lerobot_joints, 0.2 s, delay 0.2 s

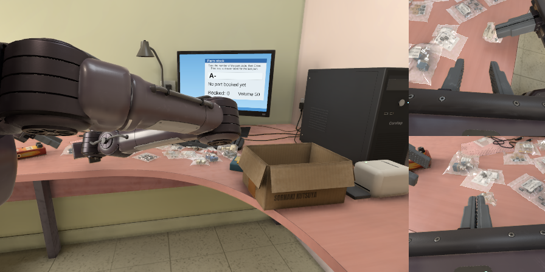R joints 66 56 -96 120 7 -39 -104, 565 -63 50, 83 41 -38, 45 -89 0, 1. L joints 79 50 -82 96 -43 16 -113, 580 54 80, 25 -75 -61, -95 -31 0, 40. Torso joints 539. Camera -236 -384 321, 96 -10 -26, -10 -99 1
{"right_j1.pos": 66.1, "right_j2.pos": 55.9, "right_j3.pos": -95.8, "right_j4.pos": 119.8, "right_j5.pos": 6.9, "right_j6.pos": -39.3, "right_j7.pos": -104.1, "right_grip.pos": 1, "left_j1.pos": 79.2, "left_j2.pos": 50.0, "left_j3.pos": -82.4, "left_j4.pos": 95.6, "left_j5.pos": -42.6, "left_j6.pos": 16.0, "left_j7.pos": -112.8, "left_grip.pos": 36, "t1.pos": 539.4}

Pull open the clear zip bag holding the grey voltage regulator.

{"right_j1.pos": 66.7, "right_j2.pos": 56.6, "right_j3.pos": -95.1, "right_j4.pos": 121.0, "right_j5.pos": 5.3, "right_j6.pos": -39.9, "right_j7.pos": -103.2, "right_grip.pos": 0, "left_j1.pos": 79.2, "left_j2.pos": 50.0, "left_j3.pos": -82.4, "left_j4.pos": 95.6, "left_j5.pos": -42.6, "left_j6.pos": 16.0, "left_j7.pos": -112.8, "left_grip.pos": 36, "t1.pos": 539.4}
